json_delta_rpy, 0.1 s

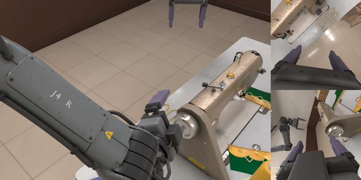R 370 -363 1046, 36 91 -21, 37 -34 -87, 94. L 462 43 1076, 0 -12 -99, -100 7 -1, 94. Base. Camera 293 -786 1485, -1 76 -65, 100 0 -1

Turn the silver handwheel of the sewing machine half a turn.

{"right": {"position": {"x": -0.2, "y": 0.0, "z": -6.1}}, "left": {"position": {"x": -0.1, "y": 0.0, "z": -6.1}}}
